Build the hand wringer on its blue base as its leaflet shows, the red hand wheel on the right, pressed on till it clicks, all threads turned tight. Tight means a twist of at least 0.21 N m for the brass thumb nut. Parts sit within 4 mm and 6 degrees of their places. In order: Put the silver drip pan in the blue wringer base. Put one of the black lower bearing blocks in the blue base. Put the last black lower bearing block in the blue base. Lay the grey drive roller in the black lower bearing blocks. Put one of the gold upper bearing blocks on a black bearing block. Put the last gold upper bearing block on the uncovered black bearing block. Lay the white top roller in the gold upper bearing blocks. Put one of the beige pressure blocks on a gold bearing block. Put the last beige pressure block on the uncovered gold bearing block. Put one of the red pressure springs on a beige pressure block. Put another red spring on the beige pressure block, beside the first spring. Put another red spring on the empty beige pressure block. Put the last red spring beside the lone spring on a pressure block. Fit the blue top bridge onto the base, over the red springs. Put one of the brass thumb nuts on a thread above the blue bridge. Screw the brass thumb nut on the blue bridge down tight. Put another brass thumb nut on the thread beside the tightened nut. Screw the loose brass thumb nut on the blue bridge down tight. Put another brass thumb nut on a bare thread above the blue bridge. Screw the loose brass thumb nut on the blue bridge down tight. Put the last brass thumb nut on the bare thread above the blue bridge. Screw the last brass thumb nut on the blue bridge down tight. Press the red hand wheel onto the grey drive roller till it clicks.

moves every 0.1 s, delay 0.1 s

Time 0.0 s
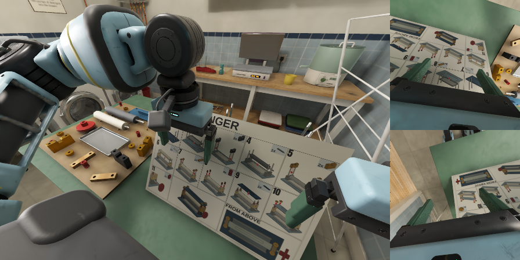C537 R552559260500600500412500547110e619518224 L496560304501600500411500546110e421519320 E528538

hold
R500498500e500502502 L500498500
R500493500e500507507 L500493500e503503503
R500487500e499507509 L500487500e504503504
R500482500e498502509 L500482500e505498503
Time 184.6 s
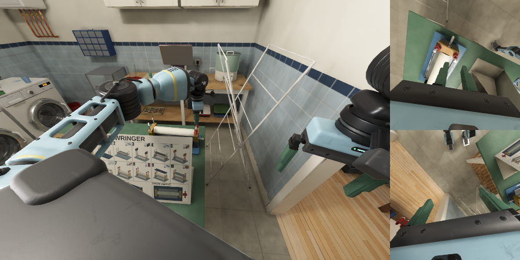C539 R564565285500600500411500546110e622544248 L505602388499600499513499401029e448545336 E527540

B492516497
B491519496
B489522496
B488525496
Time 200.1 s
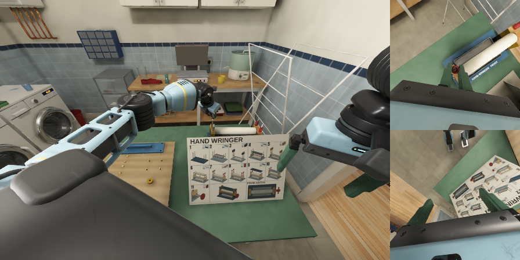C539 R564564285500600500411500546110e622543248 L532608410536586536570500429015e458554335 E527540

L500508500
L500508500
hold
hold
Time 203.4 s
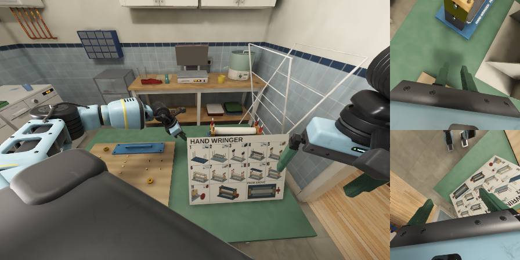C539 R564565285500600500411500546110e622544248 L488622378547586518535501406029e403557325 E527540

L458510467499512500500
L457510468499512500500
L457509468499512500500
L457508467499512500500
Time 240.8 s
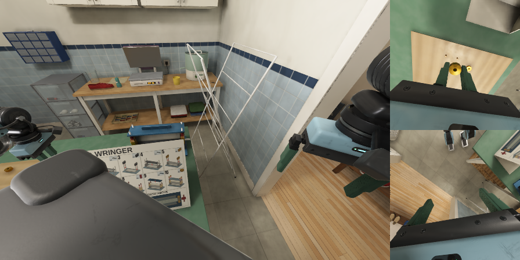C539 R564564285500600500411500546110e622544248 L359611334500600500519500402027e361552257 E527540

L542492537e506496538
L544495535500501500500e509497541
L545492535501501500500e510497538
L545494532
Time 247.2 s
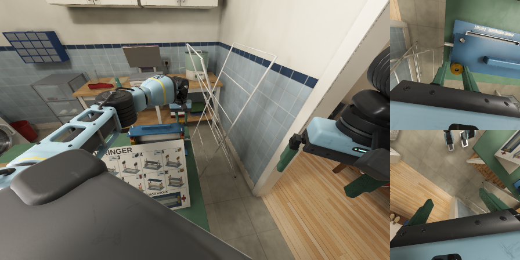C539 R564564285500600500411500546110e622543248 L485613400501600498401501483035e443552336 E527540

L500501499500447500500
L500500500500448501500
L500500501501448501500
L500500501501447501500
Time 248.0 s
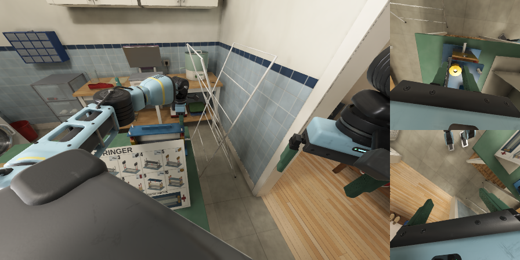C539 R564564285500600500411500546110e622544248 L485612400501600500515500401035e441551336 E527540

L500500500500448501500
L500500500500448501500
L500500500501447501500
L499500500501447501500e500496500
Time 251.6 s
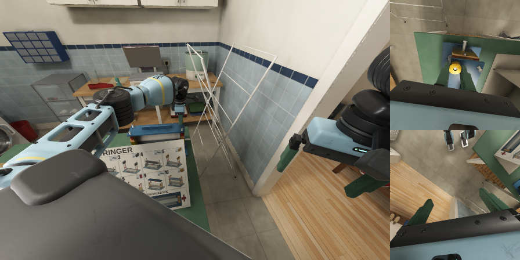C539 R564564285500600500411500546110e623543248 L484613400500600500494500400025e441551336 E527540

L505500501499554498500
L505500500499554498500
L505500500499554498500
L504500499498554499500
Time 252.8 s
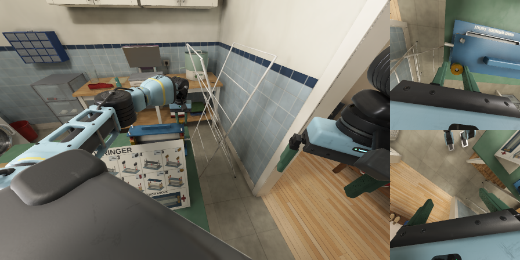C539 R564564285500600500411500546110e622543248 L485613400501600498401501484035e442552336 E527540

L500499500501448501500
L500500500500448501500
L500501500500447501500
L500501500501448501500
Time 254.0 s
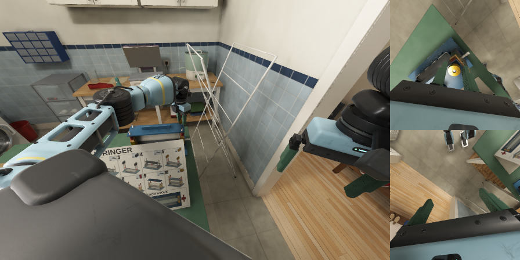C539 R564564285500600500411500546110e622543248 L485613400501600500572499430035e441551336 E527540

hold
L500500500500479500500
L500500500501457500500
L500500500501449501500
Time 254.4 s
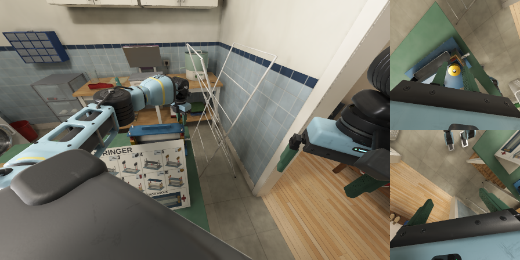C539 R564564285500600500411500546110e622543248 L485613400501600500580499441035e442551336 E527540

L499500500501448501500
L500500500500447501500e504496499
L500500500500447501500
L500499500501448501500
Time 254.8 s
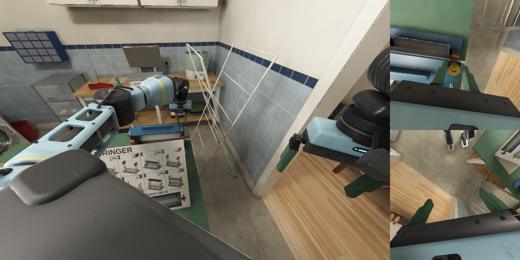C539 R564564285500600500411500546110e622543248 L485613400500600499599500513035e442550336 E527540

L500500500501448501500
L500500500501448500500
L500500500501448500500
L500500500501448501500
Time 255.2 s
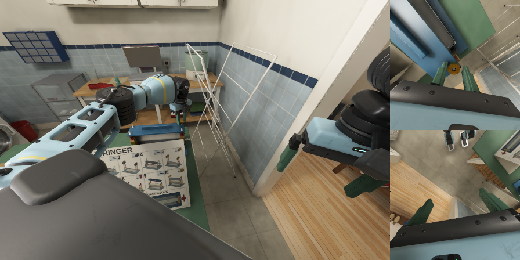C539 R564564285500600500411500546110e622544248 L485613400500600499562501579035e443550336 E527540

L500500500500448501500
L500500499500448501500
L500500499501455500484
L500500500500490500500
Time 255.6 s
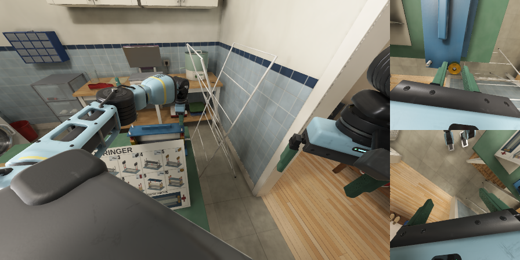C539 R564564285500600500411500546110e622543248 L485613400500600498481502598035e443550336 E527540

L500500501499529500500
L500500501499549499500
L500500501500553499500
L500500501500553499500
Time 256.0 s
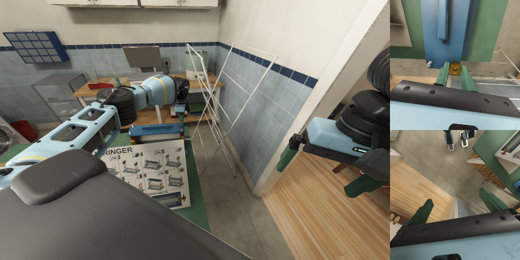C539 R564564285500600500411500546110e622544248 L485613400500600498510502599027e443550337 E527540

L500500502499553499490
L500500502499554499500
L500500503500554499500
L500500503500553499500
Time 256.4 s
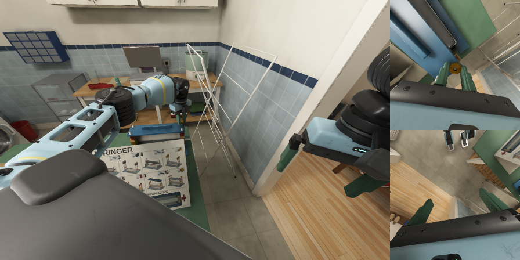C539 R564564285500600500411500546110e622544248 L485613400500600499583501556027e442551337 E527540

L501500503500553499500
L501500504500554499500
L502500504500553499500
L502500504500553499500
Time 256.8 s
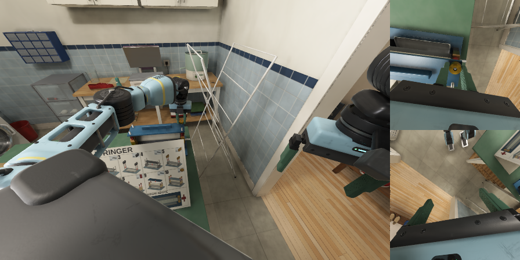C539 R564564285500600500411500546110e623544248 L484613400499600499600501491027e442551337 E527540

L503500504500554498500
L503500503500554498500
L504500503500553498500
L504500503500553498500
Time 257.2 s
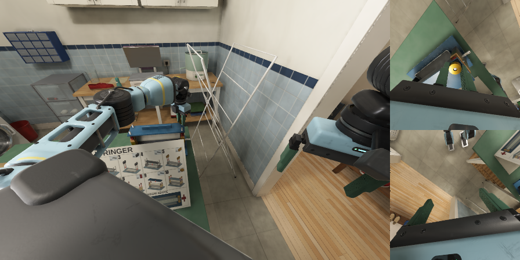C539 R564564285500600500411500546110e623544248 L484613400499600499565500424027e442551337 E527540

L504500502499554498500
L504500502499554498500e501497500
L504500502499554498500
L504500501499554498500
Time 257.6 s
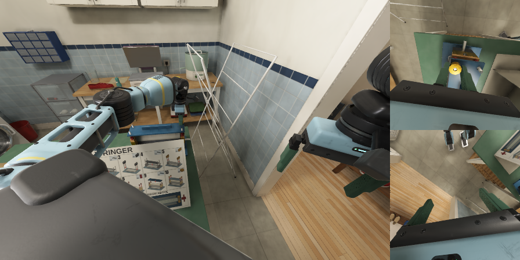C539 R564564285500600500411500546110e623544248 L484613400500600499494499400027e441551336 E527540

L504500501499553498500
L504500500498553498500
L504500500498554498500
L504500500499554499500
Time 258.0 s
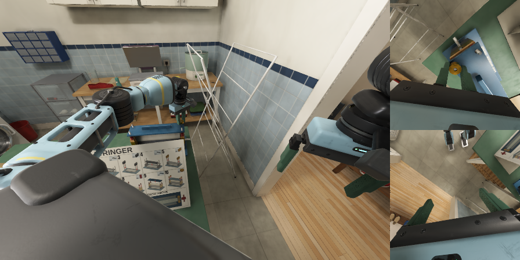C539 R564564285500600500411500546110e623543248 L484613400501600499426500433027e441551336 E527540

L504500500499554499500
L503500500499554499500
L503500499499546499510
L503500500500510499508
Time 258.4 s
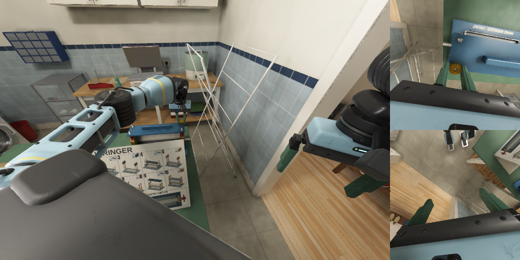C539 R564564285500600500411500546110e622543248 L484613400501600498401501514028e442552336 E527540

L501500500500471500500
L499500500500452500500
L500500500501448500500
L500500500501448501500
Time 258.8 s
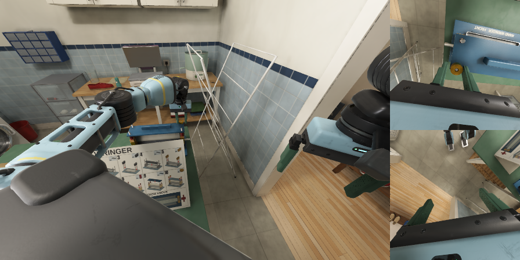C539 R564564285500600500411500546110e622543248 L485613400502600498401501483035e442552336 E527540

L500500500501448501500
L500500500501447501500
L500500500501448500500
L500500500500448500500e501496500
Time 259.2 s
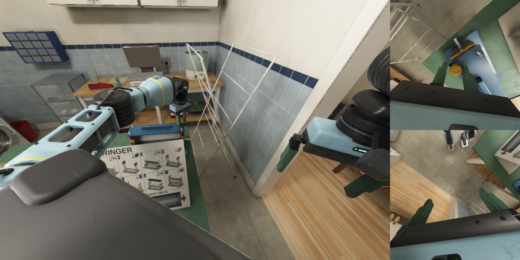C539 R564564285500600500411500546110e622543248 L485613400501600499442500419035e441552336 E527540

L500500500500448500500
L500499501501448501500
L500501500501448501500
L500500500501447501500
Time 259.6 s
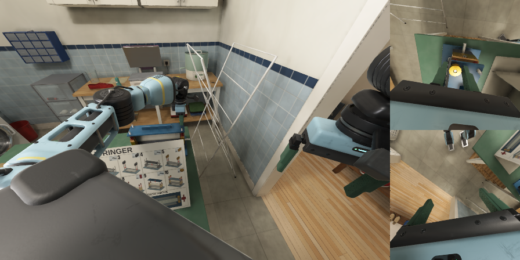C539 R564564285500600500411500546110e622543248 L485613400501600500515499401035e442551336 E527540

L499500500501447501500
L500500500501448500500
L500500500501448500500
L500500500500448501500
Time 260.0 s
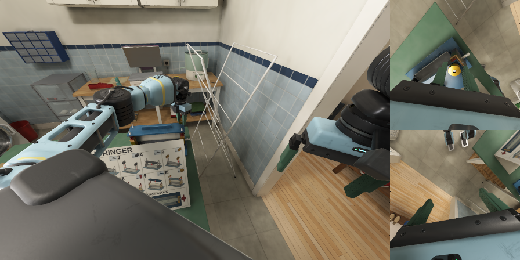C539 R564564285500600500411500546110e622543248 L485613400500600500580500440035e442551336 E527540

L500500500500448501500
L500500499501448501500
L499500500501447501500
L499500500501447500500
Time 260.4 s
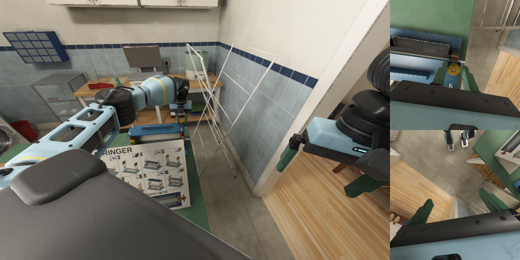C539 R564564285500600500411500546110e622543248 L485613400500600499599501513035e442551336 E527540

L500500500501448500500
L500500500500448501500
L501500500500448501500e504496500
L501500500501448501500
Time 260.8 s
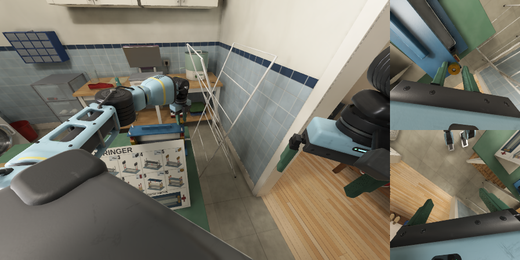C539 R564564285500600500411500546110e622543248 L485613400500600498561501579035e443551336 E527540

L500499500501448501500
L500499499501448500500
L500500499501455500484
L500500500500491500500
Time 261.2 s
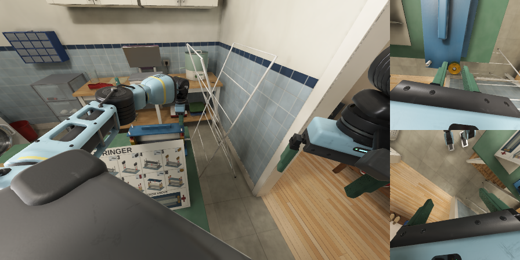C539 R564564285500600500411500546110e622543248 L485613400500600498489502599035e443550336 E527540

L500500501499529500500
L500500501499548499500
L500500501499553499500
L500500501499554499492
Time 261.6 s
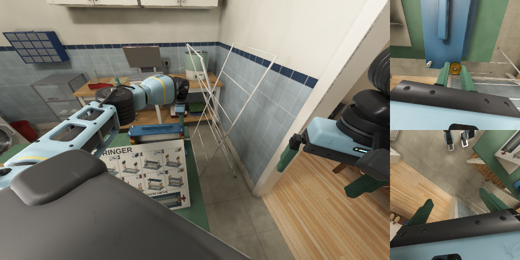C539 R564564285500600500411500546110e622543248 L485613400500600498510502600025e443550337 E527540

L500500502499554499500
L500500502499553499500
L500500503500553499500
L500500503500553499500
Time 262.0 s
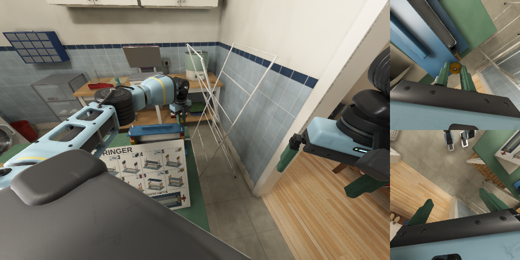C539 R564564285500600500411500546110e622543248 L485613400500600498577501564025e442550337 E527540

L501500503500550499500
L501500504500532499500
hold
L502500504501503500500
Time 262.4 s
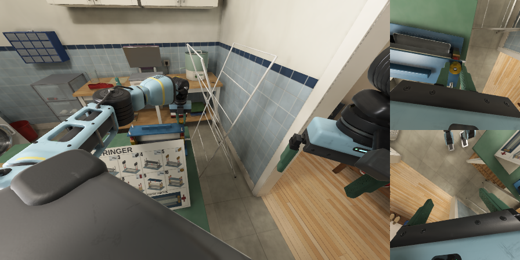C539 R564564285500600500411500546110e622543248 L484613400500600499600501504025e442551337 E527540

hold
L502500504501504500500
L502500504501522499500
L502501504500542499500
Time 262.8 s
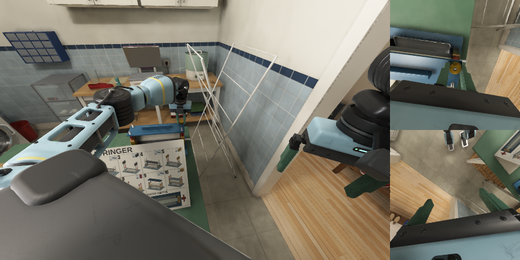C539 R564564285500600500411500546110e622543248 L484613400500600499600500501025e442551337 E527540

L502501504500551499500
L503501504500553498500
L503501504500553498500
L504501503500553498500
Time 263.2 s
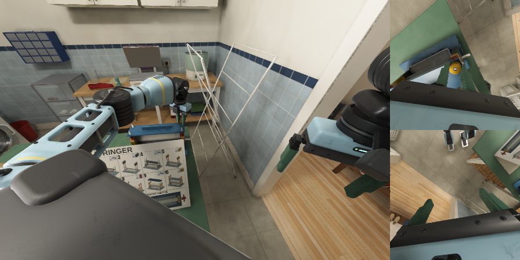C539 R564564285500600500411500546110e622543248 L484613400499600499578500438025e442551337 E527540

L504500503500554498500
L504500502499554498500
L505500502499553498500
L505500502499553498500
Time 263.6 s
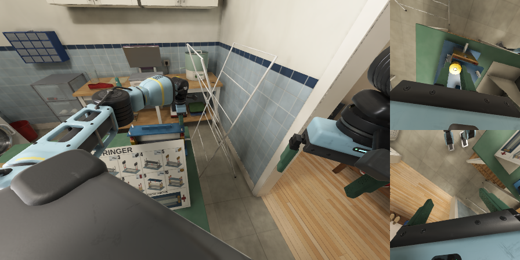C539 R564564285500600500411500546110e623543248 L484613400500600500513500401025e441551336 E527540

L505500501499554498500
L505500501498554498500
L505500500498554498500e505498500
L504500500499554498500
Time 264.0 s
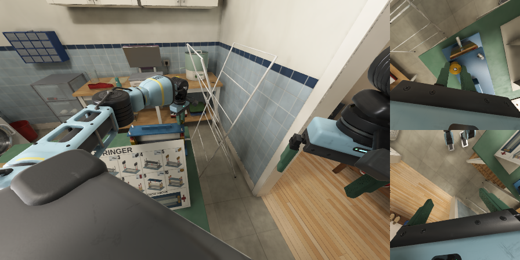C539 R564564285500600500411500546110e623543248 L484613400501600499440500420025e441552336 E527540

L504500500499553498500
L504500499498553499500
L503500499499554499500
L503500499499547499510
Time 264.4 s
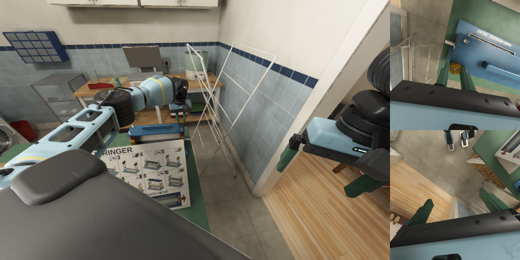C539 R564564285500600500411500546110e622543248 L484613400501600499401501485025e442552336 E527540

L503500499499510499500
L502500499500471500500
L500500500500452500500
L499500501501448500500
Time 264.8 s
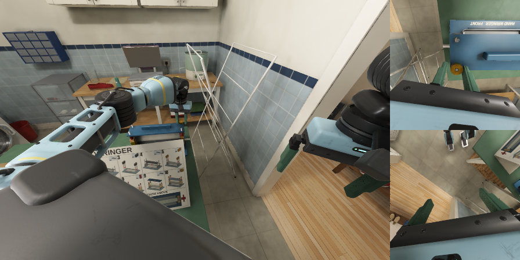C539 R564564285500600500411500546110e622543248 L485613400501600498400501502035e442552336 E527540

L499500501501448500500
L500500500501448501500
L500500500500448501500
L501500500500448500500
